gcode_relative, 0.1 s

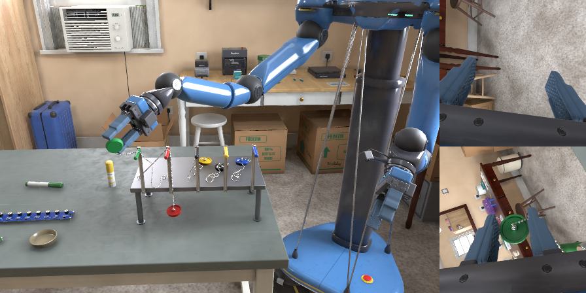R 913 -324 298, 89 3 -45, -45 -1 -89, 39. L 591 239 138, 77 0 -64, -61 -34 -72, 94. Camera 1375 388 636, -71 -58 -40, -63 78 0

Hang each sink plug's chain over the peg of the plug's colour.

T1 G91 G1 X-2.5 Y-3.8 Z-14.4 A0.0 B0.1 C2.5 S35.8
